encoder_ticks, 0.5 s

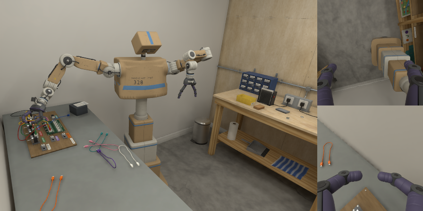R joints -8 112 -72 83 39 -10 -138, 313 -804 212, 75 -44 -49, -51 -86 -1, 26, tips 0 -22 130, 0 21 131. L joints 130 40 -104 124 -84 32 -99, 314 263 294, 0 0 -100, 0 -100 0, 126, tips 0 75 146, 0 -74 147. Torso joints 632. Base. Camera 1580 -555 814, -84 38 -38, 39 92 6
1962,3321,1227,2988,2487,1939,476,26,0,-22,130,0,21,131,3528,2508,862,3455,1097,2408,926,126,0,75,146,0,-74,147,632,0,0,2048

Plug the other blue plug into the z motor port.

1944,3376,1166,3018,2485,2011,503,25,0,-21,130,0,21,131,3528,2508,862,3456,1097,2408,926,126,0,75,146,0,-74,147,632,0,0,2048
